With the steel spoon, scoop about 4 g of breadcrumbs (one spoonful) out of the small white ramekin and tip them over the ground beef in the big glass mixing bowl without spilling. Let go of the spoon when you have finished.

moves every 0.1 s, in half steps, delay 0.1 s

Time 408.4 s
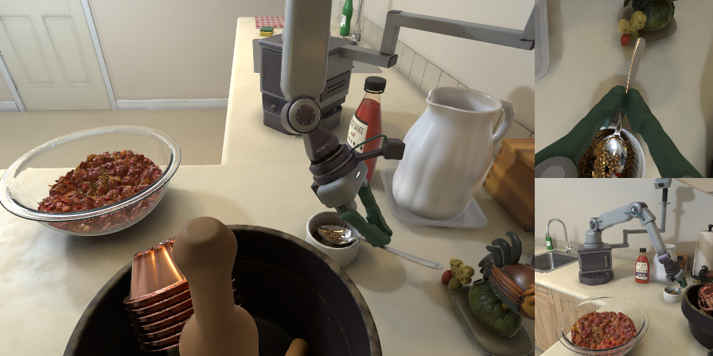C536 R546594341558576471456500410000

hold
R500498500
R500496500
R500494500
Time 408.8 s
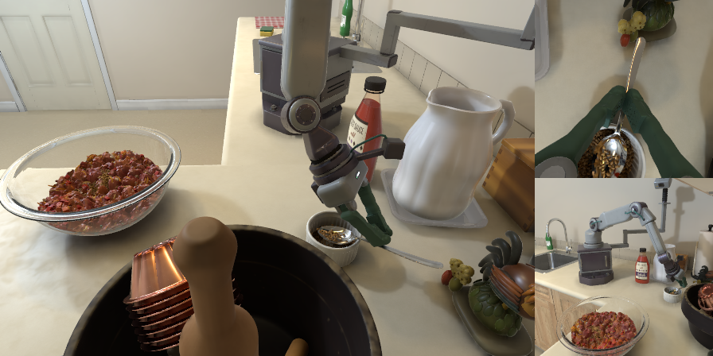C536 R546594341558576471456500410000

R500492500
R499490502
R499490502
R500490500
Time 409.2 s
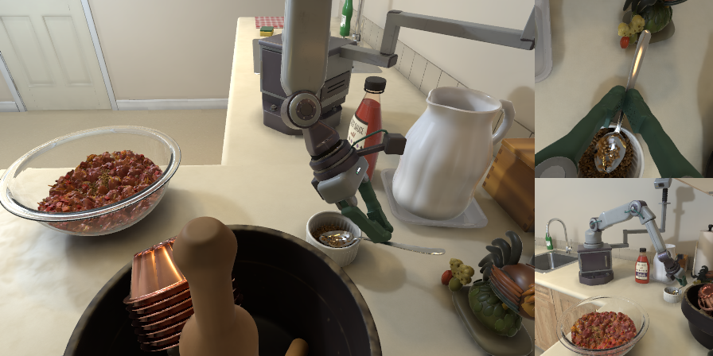C536 R546592341558576471456500410000

R500492500
R500494500
R500496500500500500524
hold
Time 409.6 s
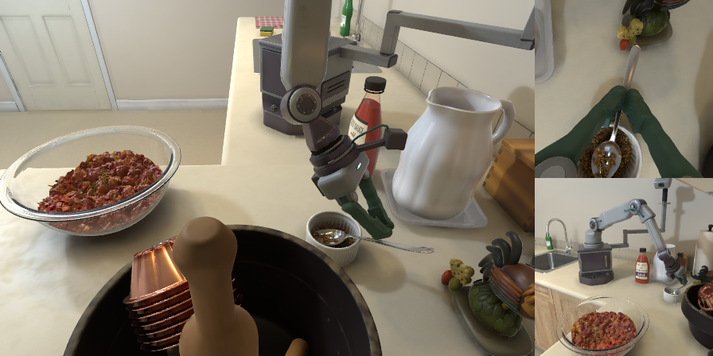C536 R546590341558576471456500410000

R500498500
hold
R500500500
hold
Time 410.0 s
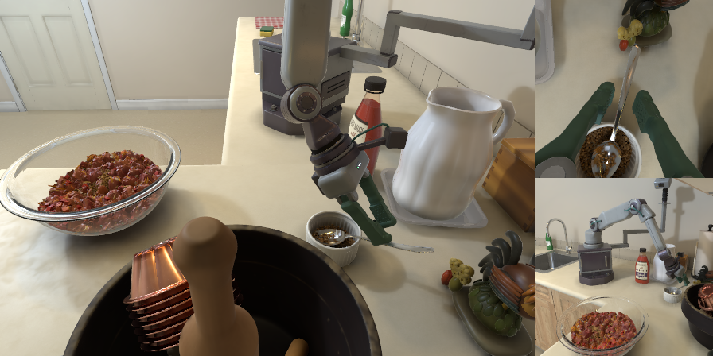C536 R546590341558576471456500410024

hold
hold
hold
hold
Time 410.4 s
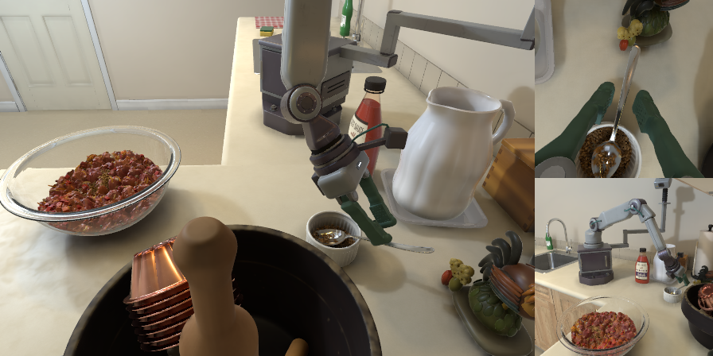C536 R546590341558576471456500410024

hold
hold
hold
hold
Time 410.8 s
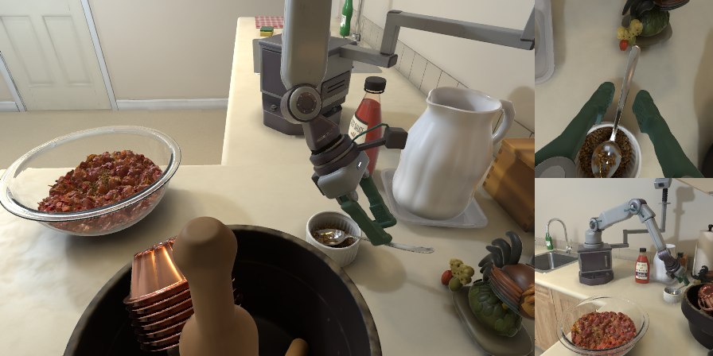C536 R546590341558576471456500410024

R500504500
R501508498499502502500
R501512498
R501514498499502502500
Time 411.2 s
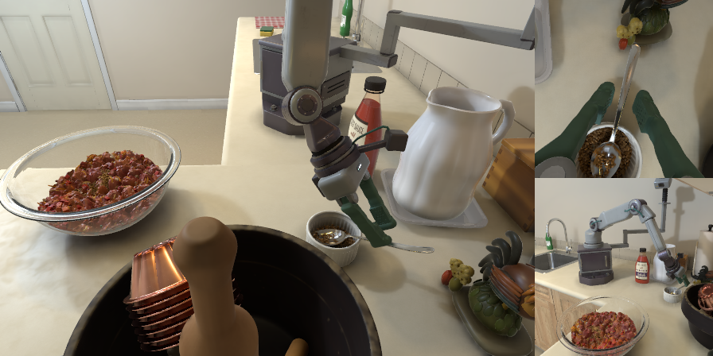C536 R546592341557576470455499411024

R501516498498504504500
R502514496
R501512498501502503500
R501508498499502502500
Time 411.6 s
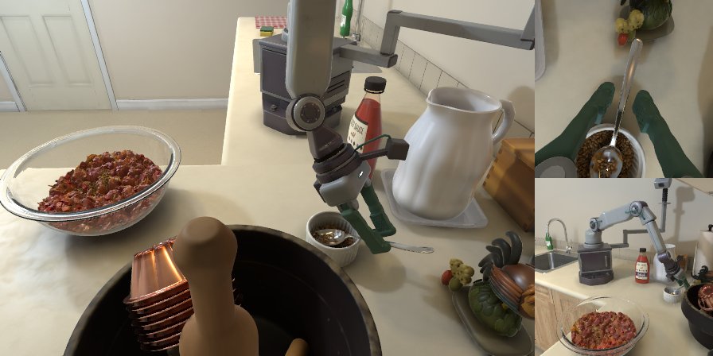C536 R546594340555577469453498412024

R501504498
R500502500
hold
R500500500500500500491
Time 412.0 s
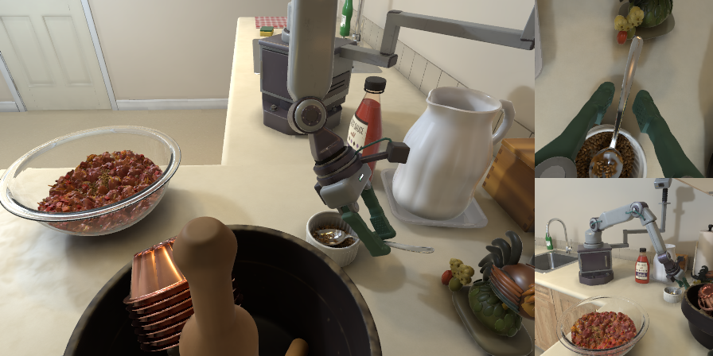C536 R546595340555577468453497412024

hold
hold
hold
R500500500500500500485
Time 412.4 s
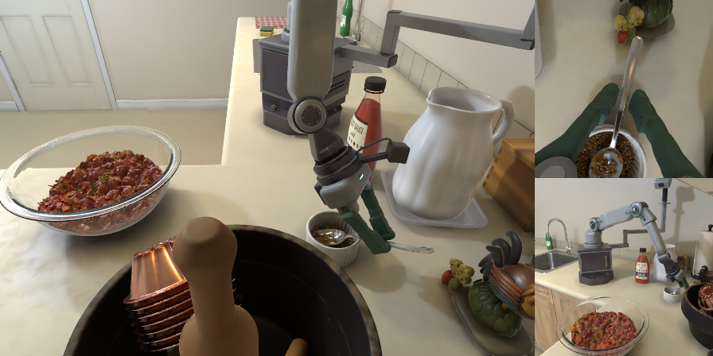C536 R546595340555577468453497412015

hold
hold
hold
hold
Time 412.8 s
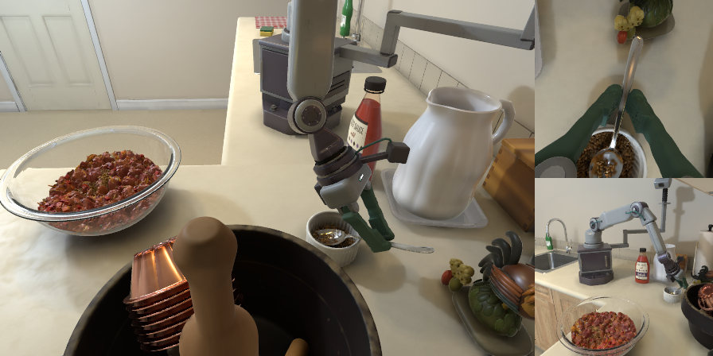C536 R546595340555577468453497412008

hold
hold
hold
hold
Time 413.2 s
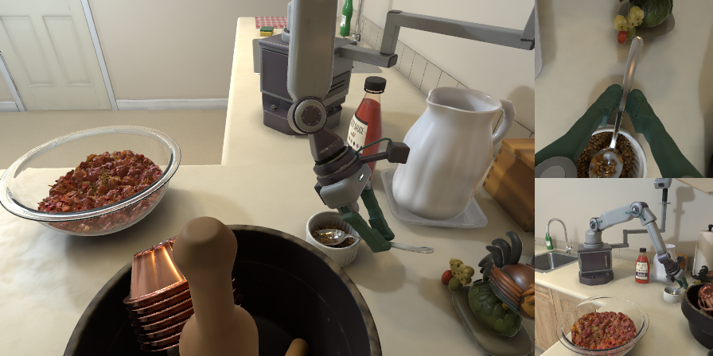C536 R546595340555577468453497412008

hold
hold
hold
hold
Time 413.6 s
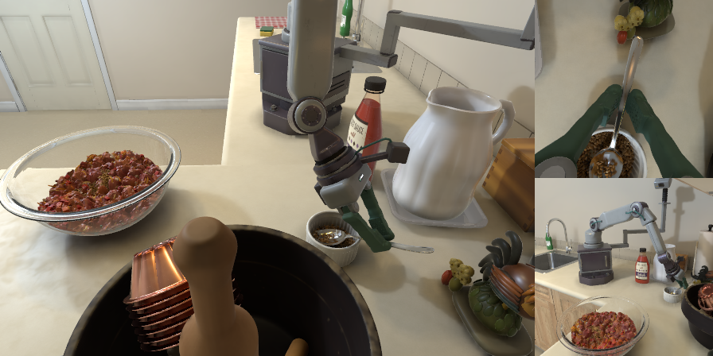C536 R546595340555577468453497412008

hold
hold
hold
hold
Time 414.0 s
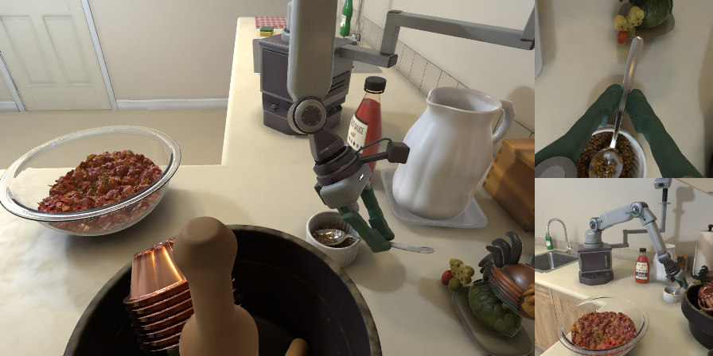C536 R546595340555577468453497412008

hold
hold
hold
hold
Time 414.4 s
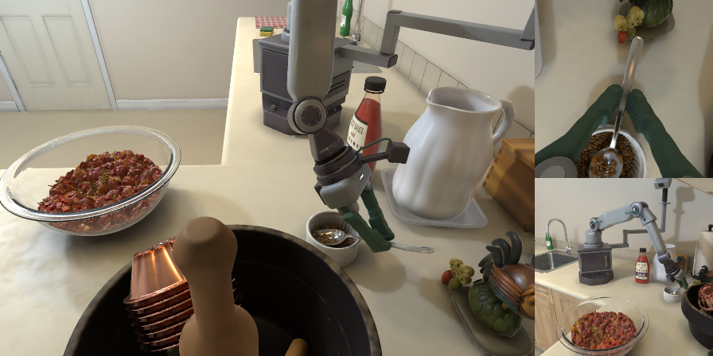C536 R546595340555577468453497412008

R499496502
R501494503503498499500
R502492501504496500500
R502492501505494503500
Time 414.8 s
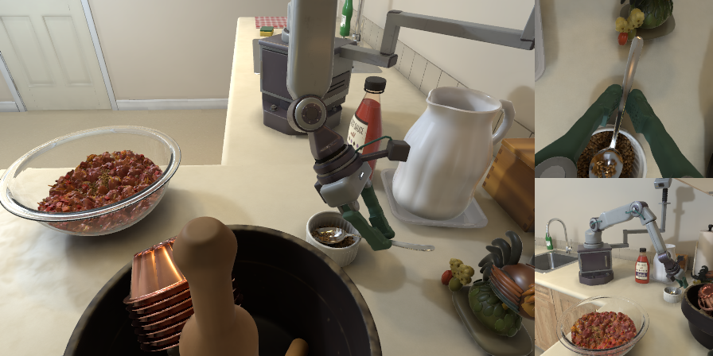C536 R546594341555578470454499411008

R505494503505492507500
R508498506506490514500
R508502506508488520500
R508504506509488522500
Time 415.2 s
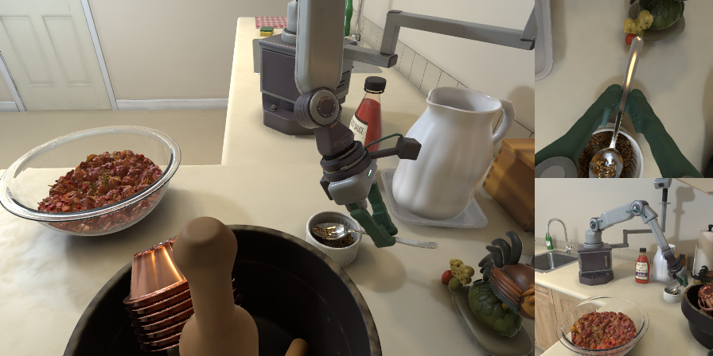C536 R547594341551583477460499408008

R507508508509486522500
R507510508510486525500
R506508510510486525500
R505506509508486524500
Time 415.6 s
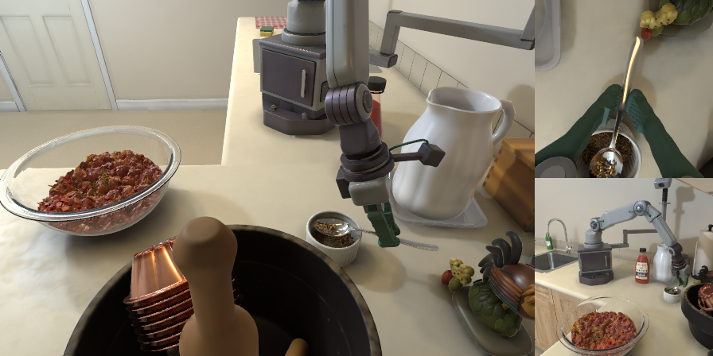C536 R549595343537592488470500405008

R502504510507486523500
R504500511505486522500
R503498508503488517500
R502498505501492512500
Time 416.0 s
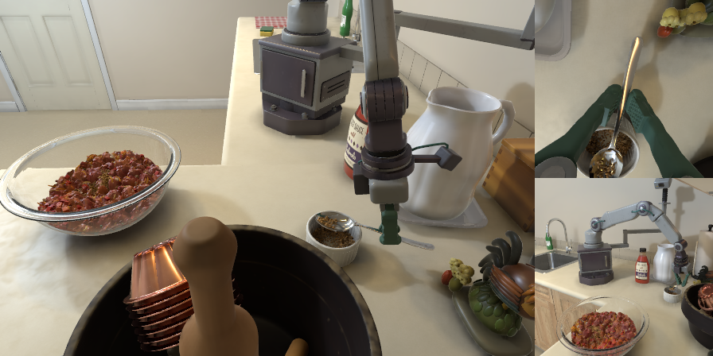C536 R550596345521598496481500402008

R498498504502496505500
hold
R500500500500500500500
hold
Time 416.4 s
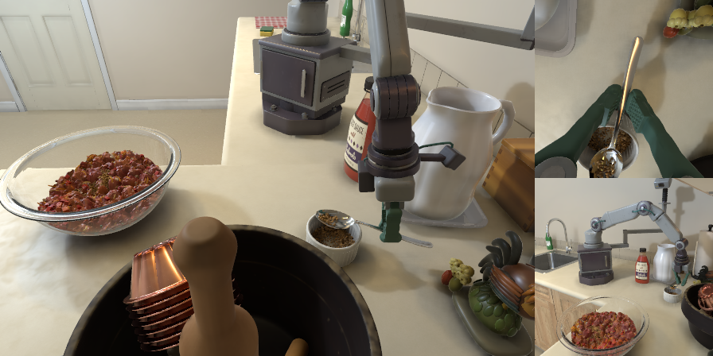C536 R550595346519598497483500401008

hold
hold
R497494501
R492488503
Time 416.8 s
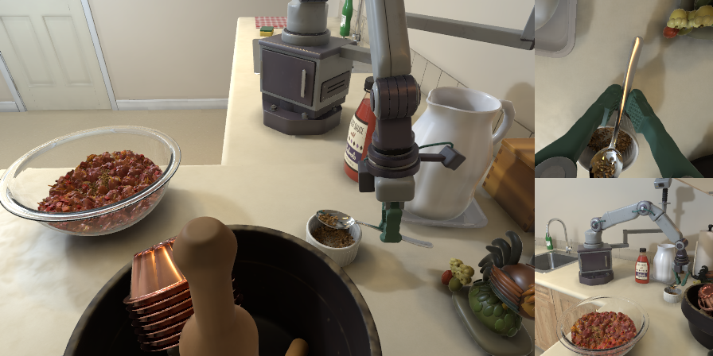C536 R550595346519598497483500401008

R479478506
R464472509500502500500
R446468514500504500500
R430468520500504500500
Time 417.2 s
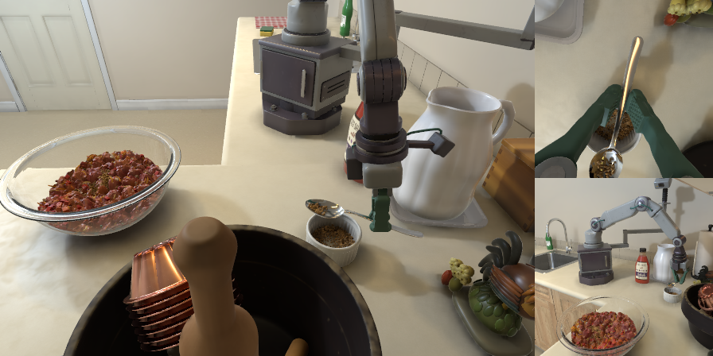C536 R542589348519598496481499402008

R419470521501506498500
R415472523503508499500
R413472524502508501500
R411474523500506500500
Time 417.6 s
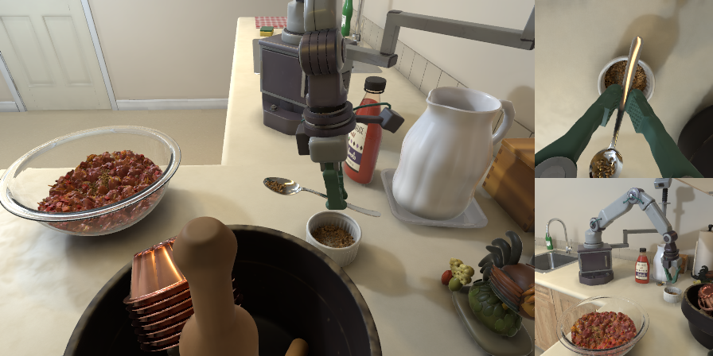C536 R526584352520598495477500403008

R411476523500506500500
R413476524502508501500
R413478524502508501500
R409480522500508500500
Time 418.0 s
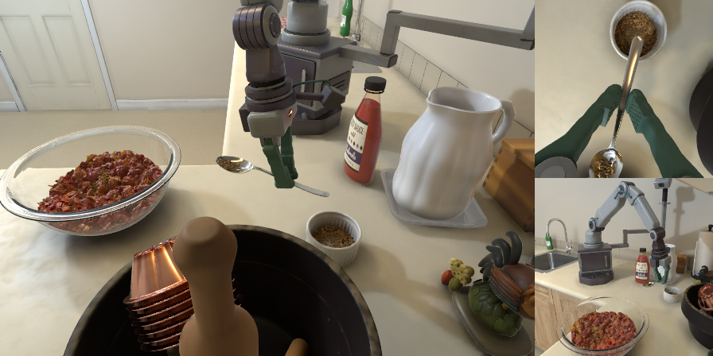C536 R504578358520598494471500404008

R411482523500508500500
R410484525500508500500
R408484524500508500500
R409486522500506500500
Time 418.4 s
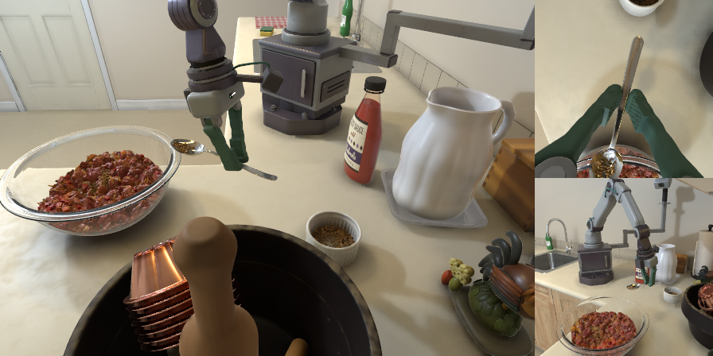C536 R484574363520598492465500406008

R411488523500506500500
R408490524500508500500
R412492521500508500500
R419492521496506500500
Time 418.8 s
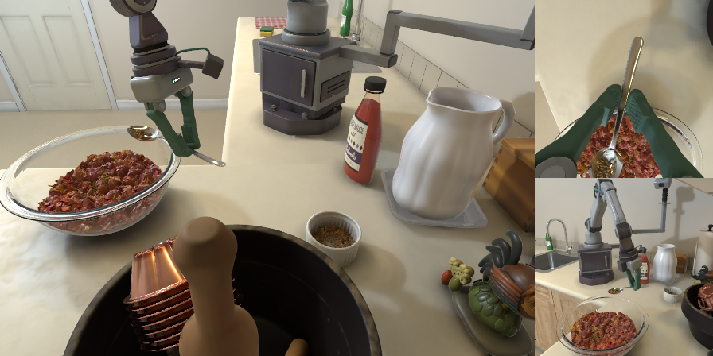C536 R464571368521597491460500408008

R436494513490506497500
R453500506483504494500
R470502497473500491500
R485502490467500491500
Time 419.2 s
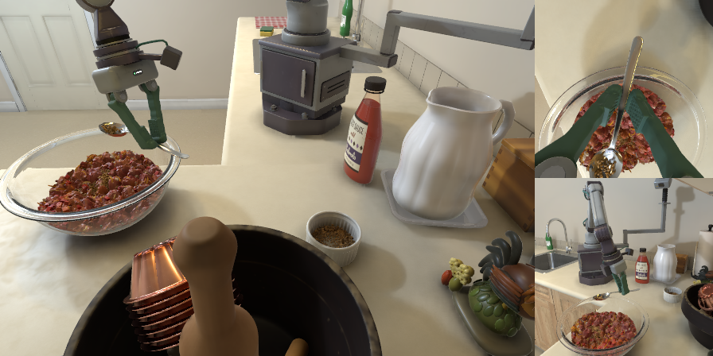C536 R453571370525594477458490410007

R488504488466500492500
R488502488465498494500
R490500488462498495500
R489500490462500495500
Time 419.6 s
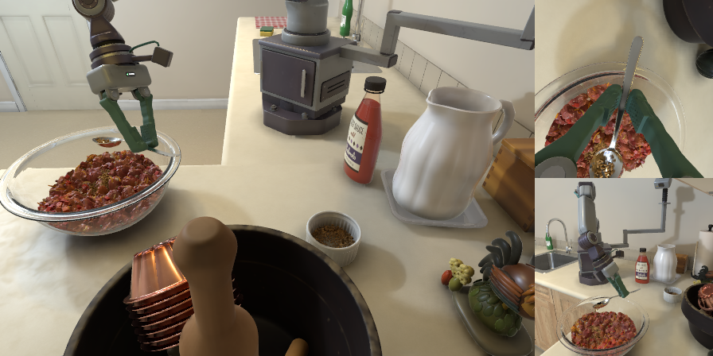C536 R450571367530583453457468416007

R491498496463500498500
R495494497463500498500
R497490501463500498500
R497488505463500498500
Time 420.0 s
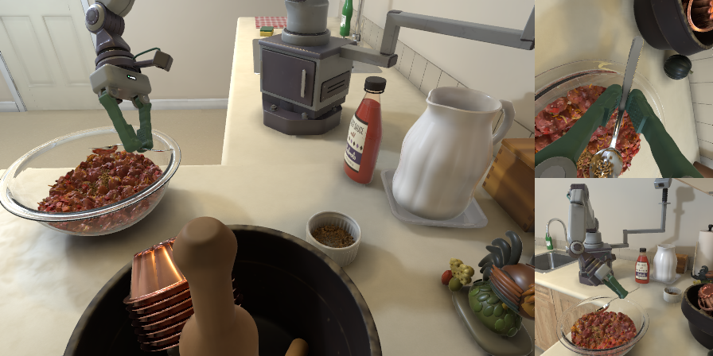C536 R449570367531566432456447428007

R499488506463500498500
R498488508463500498500
R498488508463500498500
R500488509463498498500
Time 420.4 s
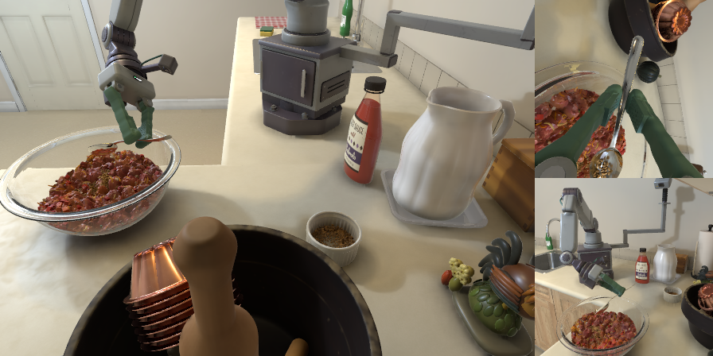C536 R448568369532545416454430445007

R499488511463498498500
R499486511463500498500
R501482512463500498500
R501480512463500498500
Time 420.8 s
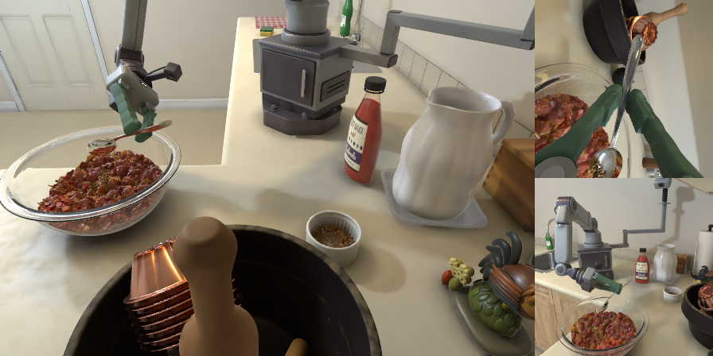C536 R448565371533519407453418467007

R498478513463500498500
R500476513463500498500
R500470513463500498500
R498468513463500498500
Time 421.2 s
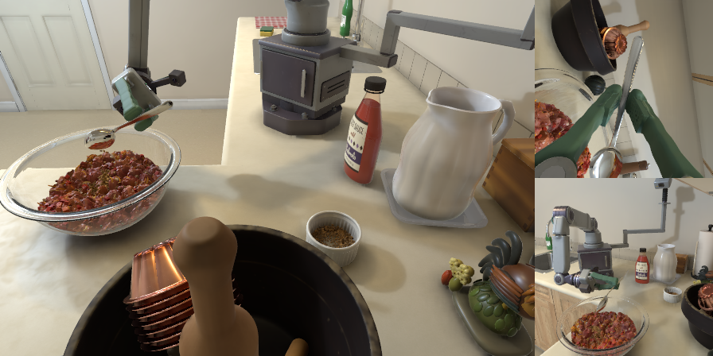C536 R448560374533496406452413488007

R498468513466500497500
R500472513470498497500
R500478509479498498500
R500486504487500500500
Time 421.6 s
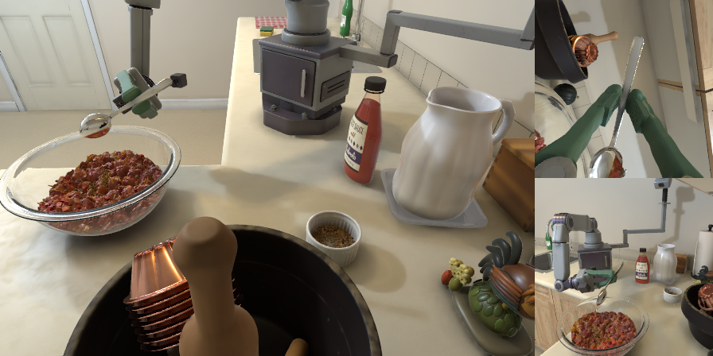C536 R448553376533473410451413508007

R501494503493500501500
hold
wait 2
R501498498
R505492498504500502500
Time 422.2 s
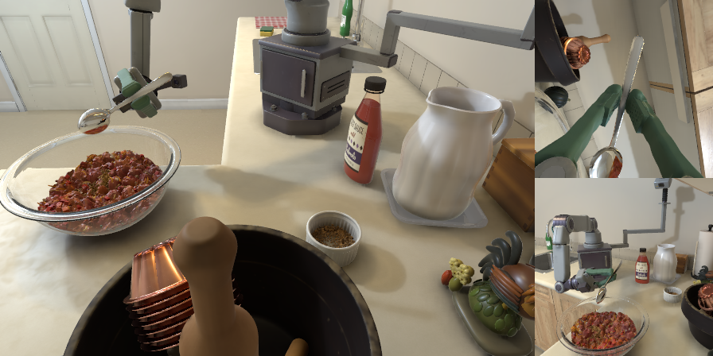C536 R448552377533469411451414512007

R513484500511496505500
R528472502520492510500
R538464503525490512500
R543460503529490514500
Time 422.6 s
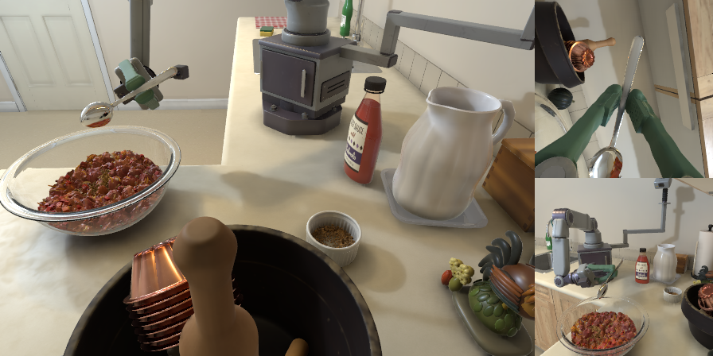C536 R452547377537480409455411501007

R544460506532488516500
R546462507532488516500
R544468506531488518500
R545476504531488518500
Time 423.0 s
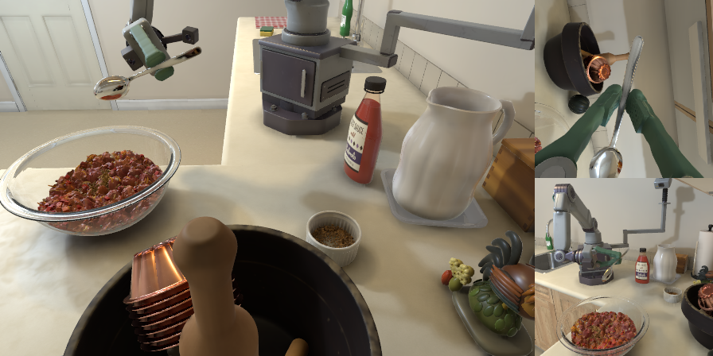C536 R462539378545507411466409476007

R545482504532488516500
R544490506531488515500
R543498508531488515500
R543506508532490516500
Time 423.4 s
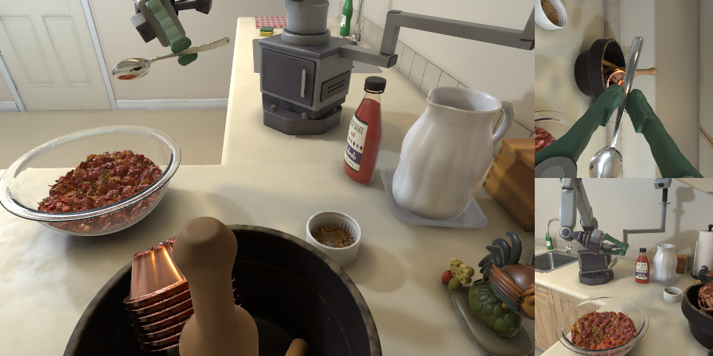C536 R472536379550534420481415452007

R544514506532490516500
R544524506532488516500
R543534508532488516500
R543544508532488516500
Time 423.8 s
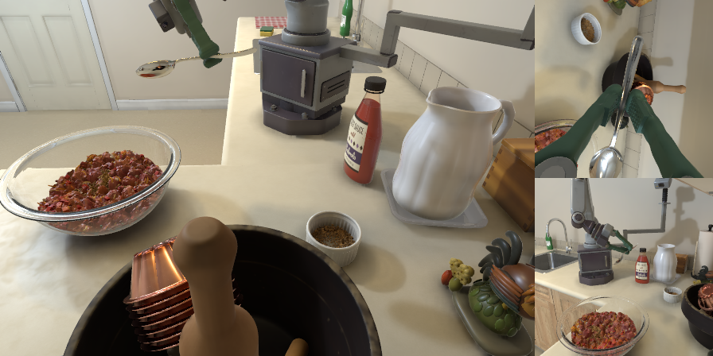C536 R482540381551558436495428431007

R541552507531490515500
R540562509531490515500
R542570509532488516500
R542576509532488516500
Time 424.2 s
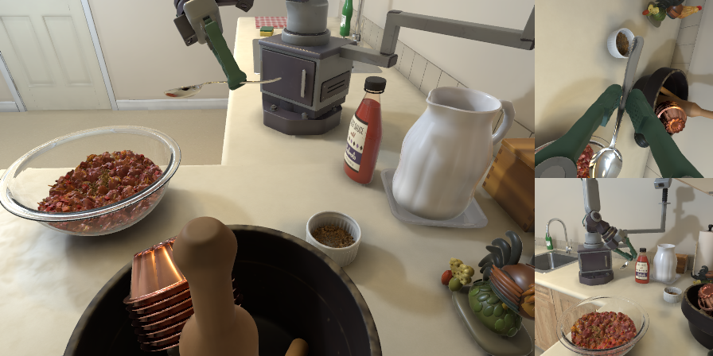C536 R491552382548577457509447416007

R543584508531490518500
R541590507531490518500
R540594509532488516500
R540596509531490515500
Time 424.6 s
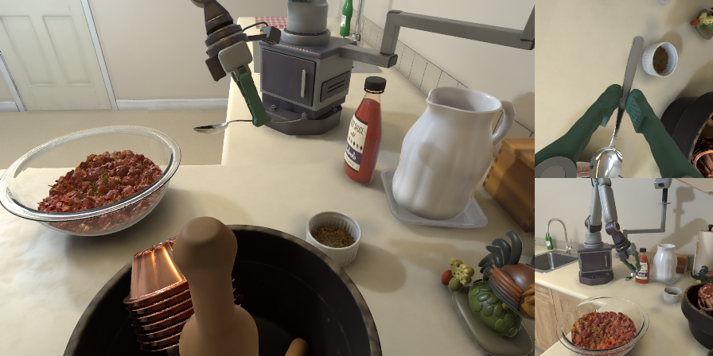C536 R500569384541589478520468408007

R539598508531490515500
R534594508527490513500
R528584507521494512500
R518570504512496508500
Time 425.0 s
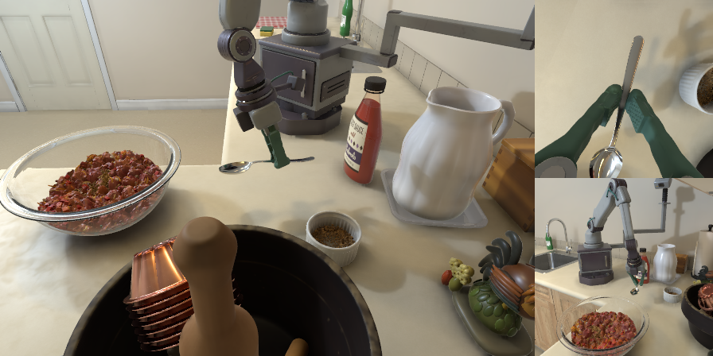C536 R509593386531595505531495405007

R508556502505498503500
R502542501
R500530500
R500518500
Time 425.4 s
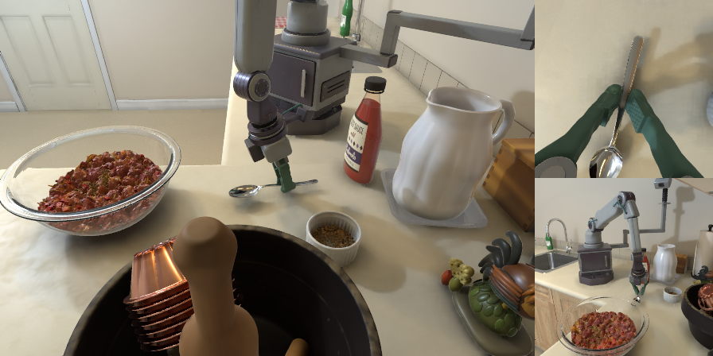C536 R511604387528595509533500405007

R500508500
hold
hold
hold
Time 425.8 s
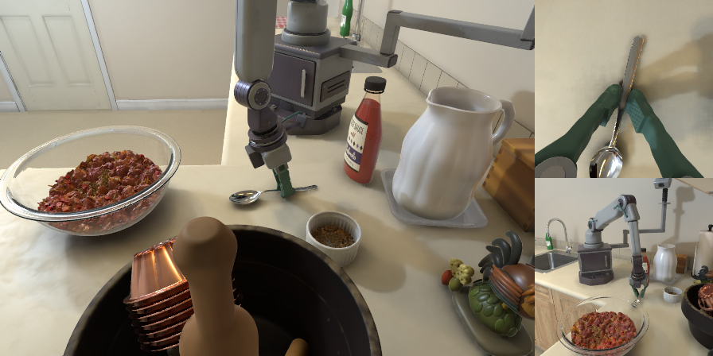C536 R511607387528595509532499405007

R500500500500500500522
hold
hold
hold
hold
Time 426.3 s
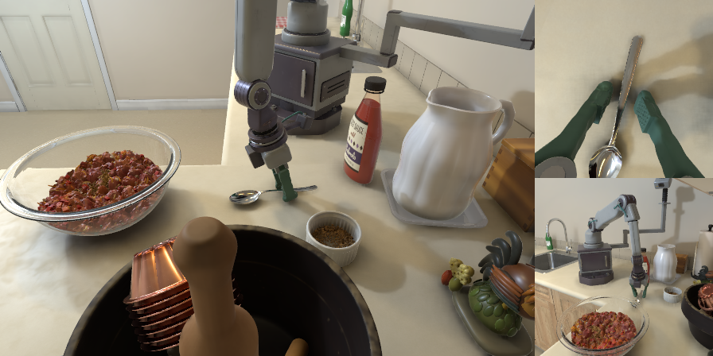C536 R511607386528595509532499405029

hold
R500496500
R500484500
R496466498500500500530
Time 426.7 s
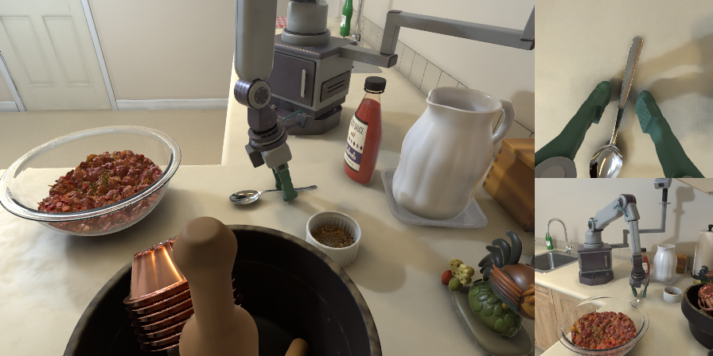C536 R511606387528595509532499405030

R488446497
R480430495
R473420491
R473428491502500501500
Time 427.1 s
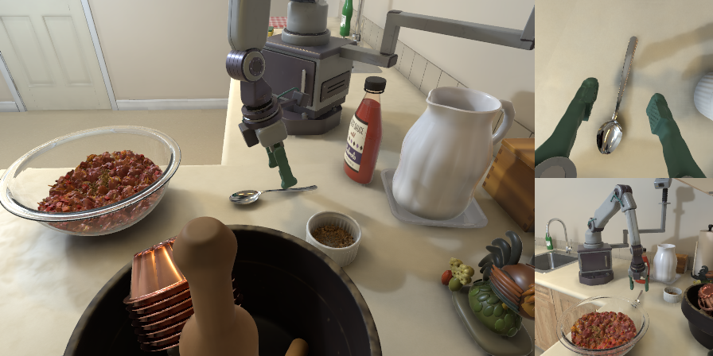C536 R507593386528596509532499405060

R479448492
R487470496
hold
R500498500
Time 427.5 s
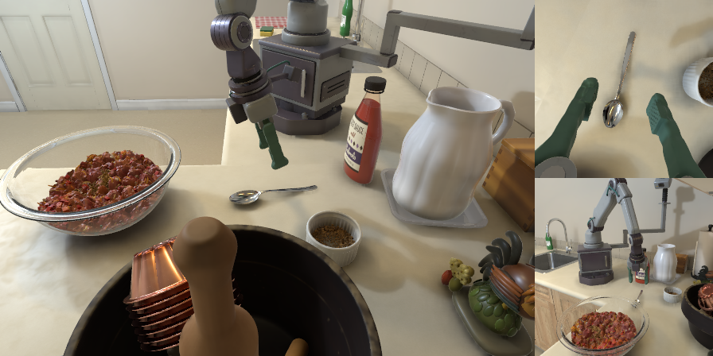C536 R503583384528596509532500405060

hold
hold
hold
hold
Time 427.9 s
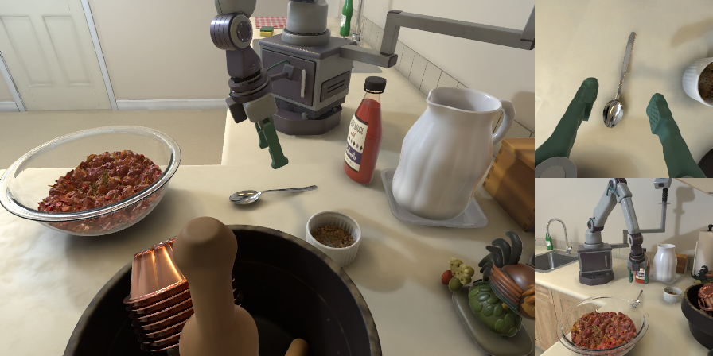C536 R504583384528596509532500405060

hold
hold
hold
hold
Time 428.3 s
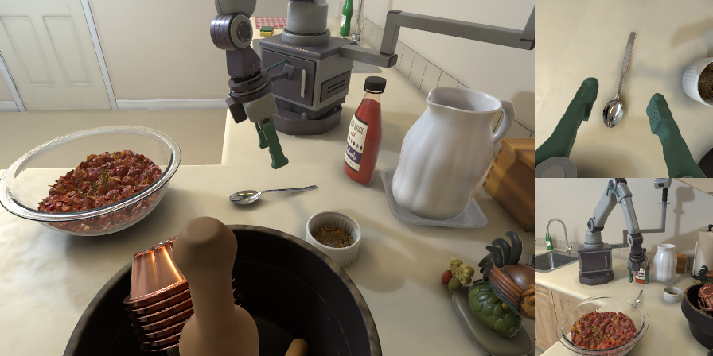C536 R504583384528596509532500405060

done
